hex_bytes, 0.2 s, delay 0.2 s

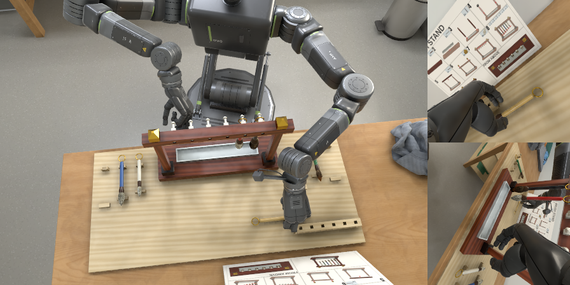R -148 929 478, -49 72 -49, 86 33 -38, 23, tips 15 28 124, 23 66 125, 6 66 125, -10 40 66, -22 39 60. L 212 1035 213, 5 100 1, -10 -1 100, 32, tips 15 -23 124, 24 -70 125, 6 -70 125, -10 -40 66, -22 -39 60. Base. Camera 1090, -1 91 41, 100 2 0

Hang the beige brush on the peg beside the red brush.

7006599C77C09AA7C6C16800800800800800800800800800800800800800800800800800800800800800AB6800800800800800800800800800800800800800800800800800800
